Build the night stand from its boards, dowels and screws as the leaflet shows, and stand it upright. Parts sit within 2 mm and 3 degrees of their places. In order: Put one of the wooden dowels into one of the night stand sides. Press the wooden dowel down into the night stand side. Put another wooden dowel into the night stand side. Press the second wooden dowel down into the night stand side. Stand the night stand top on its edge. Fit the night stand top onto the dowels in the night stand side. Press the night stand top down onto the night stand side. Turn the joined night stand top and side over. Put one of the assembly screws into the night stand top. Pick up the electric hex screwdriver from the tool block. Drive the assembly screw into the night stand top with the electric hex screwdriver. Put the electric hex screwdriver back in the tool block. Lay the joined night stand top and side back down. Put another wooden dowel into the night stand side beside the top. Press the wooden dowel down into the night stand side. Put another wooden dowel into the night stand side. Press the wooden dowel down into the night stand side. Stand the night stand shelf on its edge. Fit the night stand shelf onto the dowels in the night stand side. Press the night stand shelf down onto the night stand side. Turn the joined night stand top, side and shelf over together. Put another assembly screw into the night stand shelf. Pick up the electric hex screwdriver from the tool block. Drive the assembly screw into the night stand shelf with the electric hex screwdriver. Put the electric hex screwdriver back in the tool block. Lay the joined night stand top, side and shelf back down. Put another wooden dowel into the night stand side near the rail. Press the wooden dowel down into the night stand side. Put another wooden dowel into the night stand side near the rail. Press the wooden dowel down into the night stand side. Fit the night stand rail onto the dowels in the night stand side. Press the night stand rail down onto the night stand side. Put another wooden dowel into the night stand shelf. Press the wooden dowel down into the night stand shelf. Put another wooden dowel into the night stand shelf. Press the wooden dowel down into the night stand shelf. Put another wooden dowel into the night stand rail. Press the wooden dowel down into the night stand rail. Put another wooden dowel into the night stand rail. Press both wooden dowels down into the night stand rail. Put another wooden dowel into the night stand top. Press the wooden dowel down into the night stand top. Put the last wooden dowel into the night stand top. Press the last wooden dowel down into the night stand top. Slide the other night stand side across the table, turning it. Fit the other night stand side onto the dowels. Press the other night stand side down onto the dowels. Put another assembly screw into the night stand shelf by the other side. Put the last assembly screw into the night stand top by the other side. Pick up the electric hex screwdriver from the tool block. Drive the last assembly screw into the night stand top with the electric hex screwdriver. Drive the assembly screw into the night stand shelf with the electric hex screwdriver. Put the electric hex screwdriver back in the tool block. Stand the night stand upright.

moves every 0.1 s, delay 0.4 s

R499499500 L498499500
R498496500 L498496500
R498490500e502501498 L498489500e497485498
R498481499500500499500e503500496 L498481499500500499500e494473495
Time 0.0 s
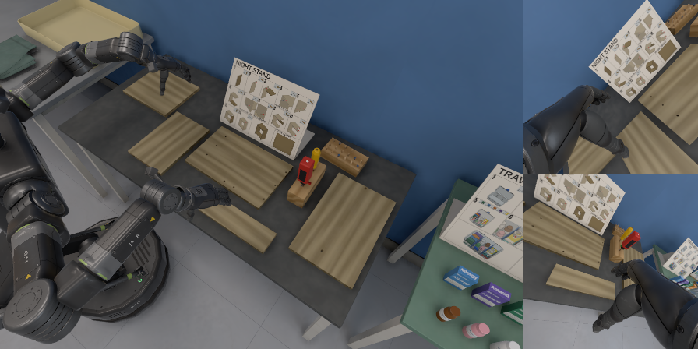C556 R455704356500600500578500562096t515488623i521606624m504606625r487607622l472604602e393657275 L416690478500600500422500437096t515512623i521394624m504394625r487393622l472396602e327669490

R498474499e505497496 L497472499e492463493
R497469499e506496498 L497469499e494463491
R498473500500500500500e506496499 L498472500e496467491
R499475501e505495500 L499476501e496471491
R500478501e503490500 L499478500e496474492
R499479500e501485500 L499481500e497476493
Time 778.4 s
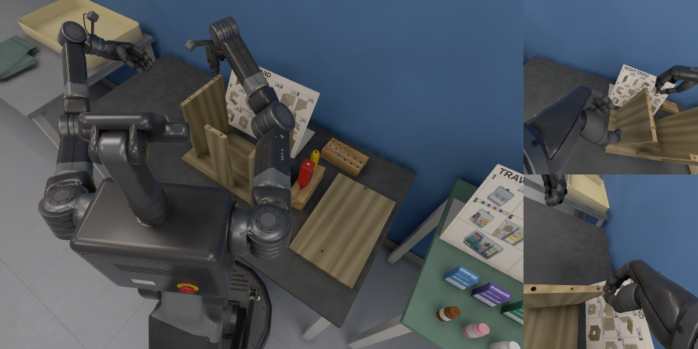C556 R455672478500600499460501592000t515541623i523554625m506556624r490542557l478541552e505655395 L394666474572558463473475407045t515483624i521423626m504424625r487423622l472421609e361668401

hold
hold
hold
hold
hold
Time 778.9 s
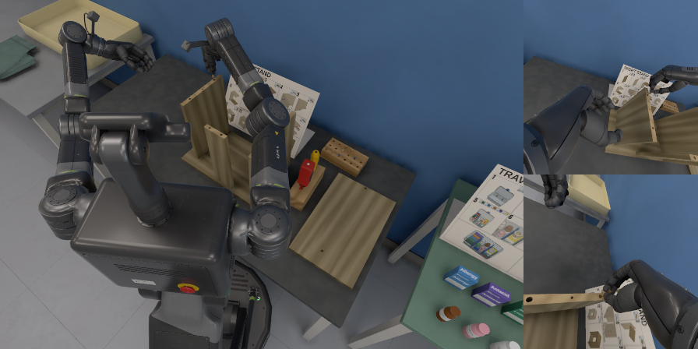C556 R453674480500600500460500592000t515541623i523554625m506556624r490542557l478541552e501652395 L395666474572558463473475407045t515483624i521423626m504424625r487423622l472421609e361668401

hold
hold
R503499497
hold
hold
R501499498
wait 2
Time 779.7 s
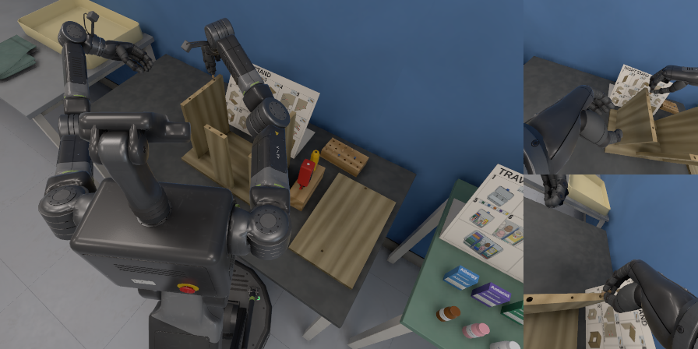C556 R453674480500600500460500592000t515541623i523554625m506556624r490542557l478541552e502652395 L395666474572558463473475407045t515483624i521423626m504424625r487423622l472421609e361668401

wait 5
R502502497508500502500
R502505495514500504500
R503506494512500503500
hold
hold
hold
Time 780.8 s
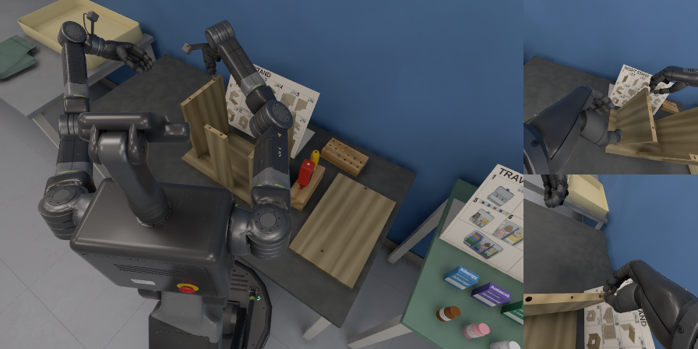C556 R453675480499600506460494591000t515541623i523554625m506556624r490542557l478541552e504654395 L394666474572558463473475407045t515483624i521423626m504424625r487423622l472421609e361668401

Rt500503499m499497499
hold
hold
hold
Rt501505499
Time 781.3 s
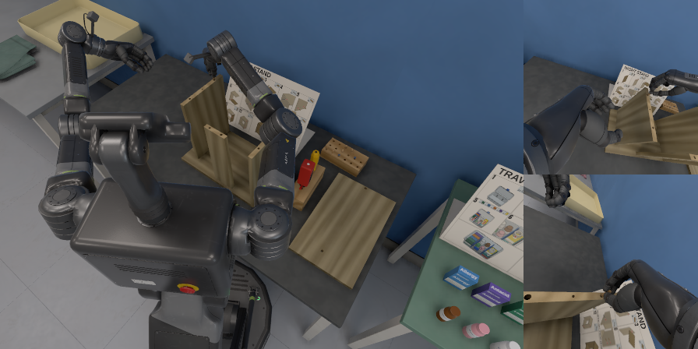C556 R453676479497599514460486591000t515541623i523554625m506556624r490542557l478541552e511661394 L394666474572558463473475407045t515483624i521423626m504424625r487423622l472421609e361668401

hold
Rm501499500
hold
Rt500504499
R501500499t500503499
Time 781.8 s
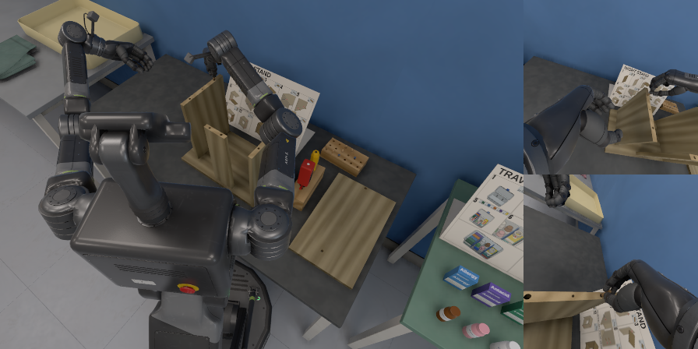C556 R453676479497599513460487591000t515541623i523554625m505555624r490542557l478541552e511661394 L395666474572558463473475407045t515483624i521423626m504424625r487423622l472421609e361668401

R501501499t500502499r500500501
R501502499t500501500i500499500m500499500l501500501
R501502499t500501500r500499502l501499502
R501504499r500499502
R501505499t500501500r500499502l500499502
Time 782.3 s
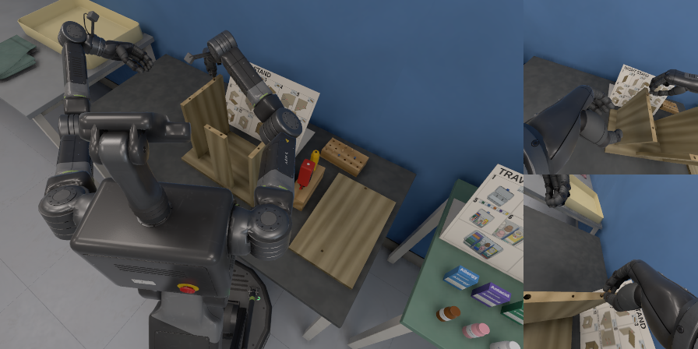C556 R453676479497599513460487591000t516541624i523554625m506556625r490542557l478541552e511661394 L395666474572558463473475407045t515483624i521423626m504424625r487423622l472421609e361668401

R501504498m500500499r500500502l500500502
Rt500501500i500501500r500500502
Rr500500502l501500502
Rm500500501
Rr500499501
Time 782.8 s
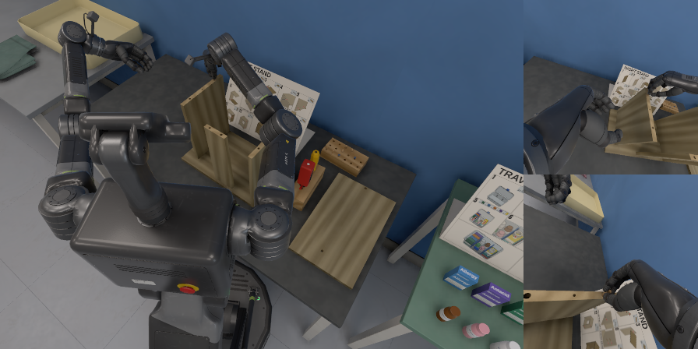C556 R453678479497599514460486591000t515540624i523554625m506556625r490541560l479540555e511662394 L395666474572558463473475407045t515483624i521423626m504424625r487423622l472421609e361668401

Rt500500499i500499500r500499501
Rl500500501
Rr500500501
Rm500499499
Rt500503500i500499500m500498499
Rt500505499i499498499m500497499r500501498l500500498
Rm500498499r500500497
Rt500503499i500498499r500500497l500500498
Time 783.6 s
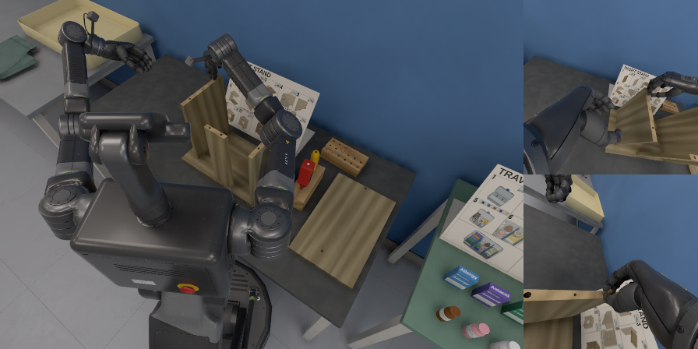C556 R453679479497599513460487591001t515539624i524554625m506557625r490540564l479540558e511662394 L395666474572558463473475407045t515483624i521423626m504424625r487423622l472421609e361668401

Ri500499500r500500498
Rt500501500m500499500r500501500
Rt500501500i499500500r500500501
Rt500499500i500501500m500501500l500500501
Rt500498500i500502500m500502500
Rt500498500i500503500m500503500
Rt500497500i500503500m500503500
Rt500494500i500506500m500504500r500500501l500500501
Rr500500502
Rt500496500l501500502
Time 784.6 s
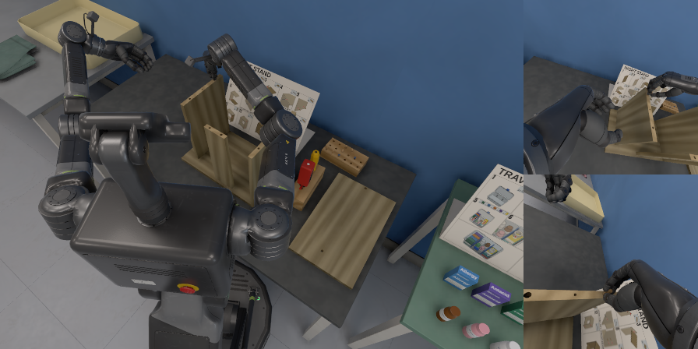C556 R453679479497599513460487591002t515539624i523555625m507558626r490541562l478540556e511662394 L395666474572558463473475407045t515483624i521423626m504424625r487423622l472421609e361668401

Rt500498500r500500502
Rr500500502
Rt500499500l500500501
Rr500500501
Rl500499501
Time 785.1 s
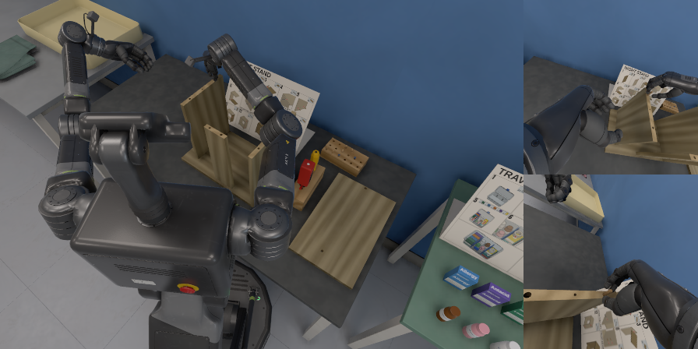C556 R453679479497599513460487591014t515533624i523562625m507563626r490541564l478540558e511662394 L395666474572558463473475407045t515483624i521423626m504424625r487423622l472421609e361668401

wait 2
R501495500498500500500
R501490500494500499500
R503485499491500498500
R506484497490500497500
R509491495493500498500
R511499494
R509508495
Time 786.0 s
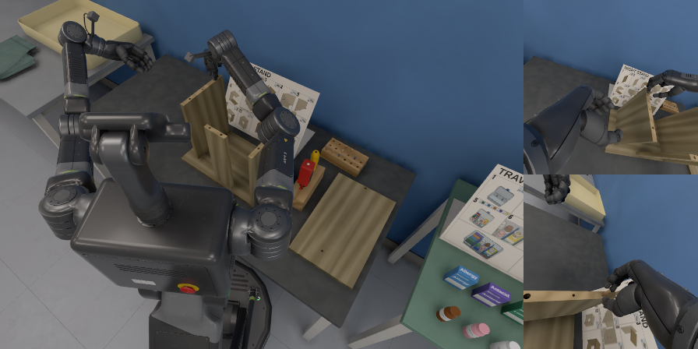C556 R453677479498600508460491591016t515532624i523562625m507563626r490540566l478539560e509660394 L395666474572558463473475407045t515483624i521423626m504424625r487423622l472421609e361668401

R506511497
R504516498i500499500
R504520498i500498500
R504527498
R505533498
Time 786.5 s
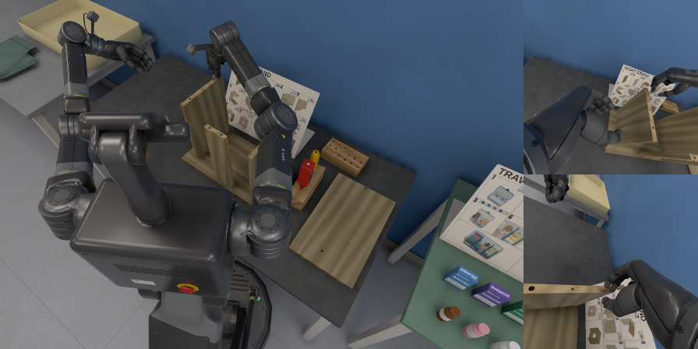C556 R456675477499600501460499591017t515532624i524564626m507563626r490540566l478539560e507655394 L395666474572558463473475407045t515483624i521423626m504424625r487423622l472421609e361668401

R505535498i500498500
R506536497i500498500
R506534497
hold
hold
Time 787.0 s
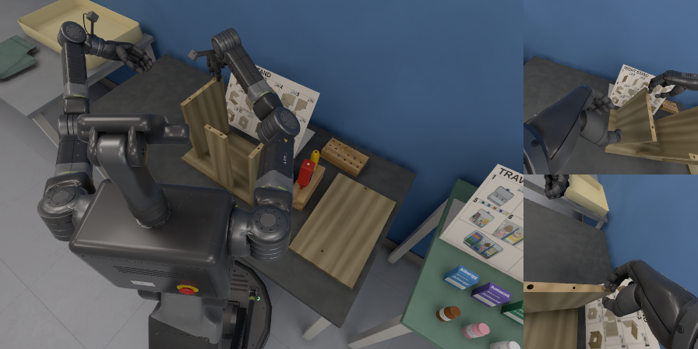C556 R456679478497600504460495591016t515532624i524563625m507563626r490540566l478539560e509659394 L395666474572558463473475407045t515483624i521423626m504424625r487423622l472421609e361668401

R505526498t500499501i500498502m500501500
R505521498t500499500
R504512498
R503503498
R502494499i499499501
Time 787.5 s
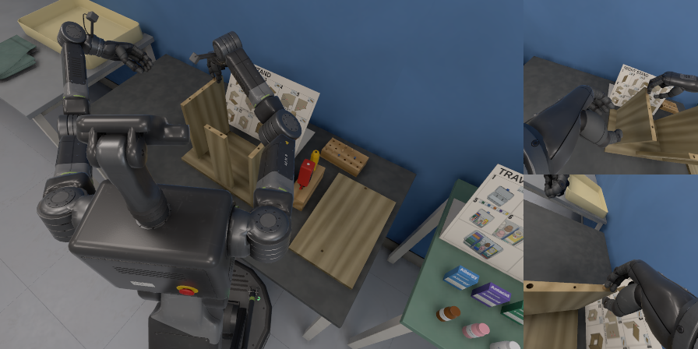C556 R456680478496600506460493591016t515531624i524563624m507563626r490540566l478539560e511661394 L394666474572558463473475407045t515483624i521423626m504424625r487423622l472421609e361668401

R505485497
R519482490500499499500i499500500e517492498
R535486482503497500500i500500499
R551500479504497500500i500501499
R557510480504497500500
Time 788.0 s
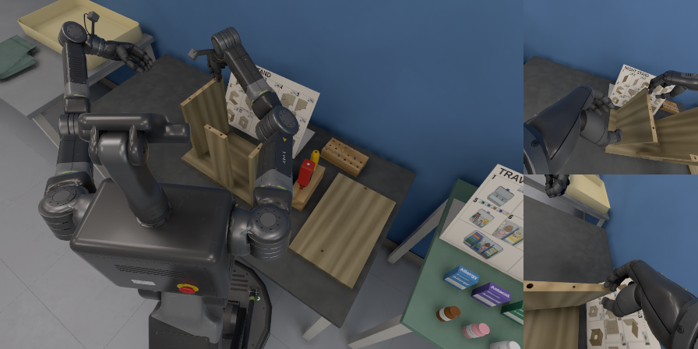C556 R457679478499600501460499592018t515531624i524563627m507564626r490540566l478539560e508659394 L395667475572558463473475407045t515483624i521423626m504424625r487423622l472421609e361668401

R558517484503498500500
R556521487502499501500
R555523488502501501500
R556525489502502501500
R556525488502503501500
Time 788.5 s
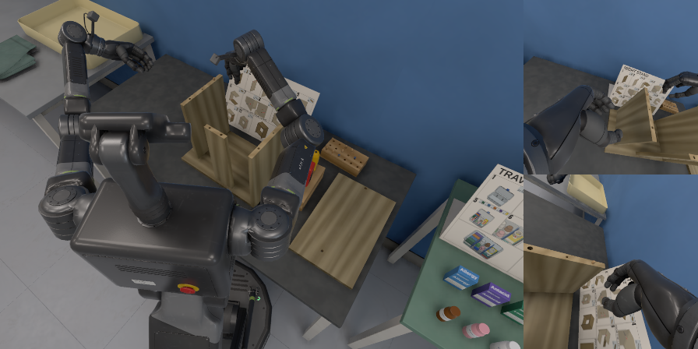C556 R476677470500600506456494590018t515531624i523563625m507564626r490540566l478539560e526663390 L395666474572558463473475407045t515483624i521423626m504424625r487423622l472421609e361668401

R556525488501505501500e535514471
R556524487500506501500
R555523485500507500500
R554523483499508500500
R553523482499510500500
